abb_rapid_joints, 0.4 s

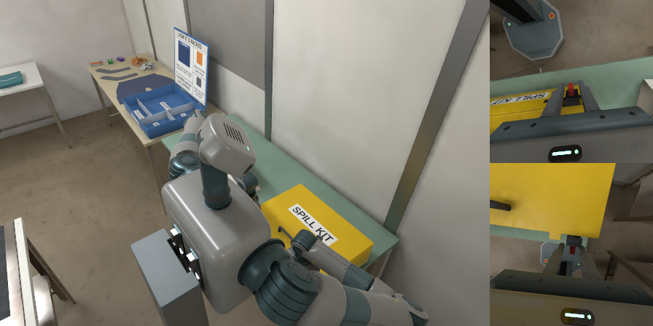R joints 51 24 -94 132 -133 100 106, 337 -54 972, 6 0 -100, -2 -100 0, 37. L joints 77 61 -123 136 -129 67 -96, 345 305 972, 0 1 -100, 2 100 1, 37. Torso joints 941. Base. Camera -180 -486 2094, 43 65 -63, 82 -57 -4
T_ROB_R: MoveAbsJ [51.1,24.3,-93.5,131.7,-133.1,99.6,106.2], vmax, fine, tool0;
T_ROB_R: g_MoveTo 37.1;
T_ROB_L: MoveAbsJ [76.8,60.8,-122.7,136.1,-129.2,66.7,-95.5], vmax, fine, tool0;
T_ROB_L: g_MoveTo 36.9;
Set_torso [940.9];
Set_base [0.0,0.0,0.0];

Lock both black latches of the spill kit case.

T_ROB_R: MoveAbsJ [51.1,24.2,-93.5,131.7,-133.0,99.7,106.3], vmax, fine, tool0;
T_ROB_R: g_MoveTo 0.8;
T_ROB_L: MoveAbsJ [76.9,61.0,-122.7,136.1,-129.2,66.6,-95.7], vmax, fine, tool0;
T_ROB_L: g_MoveTo 6.4;
Set_base [0.0,0.1,0.0];
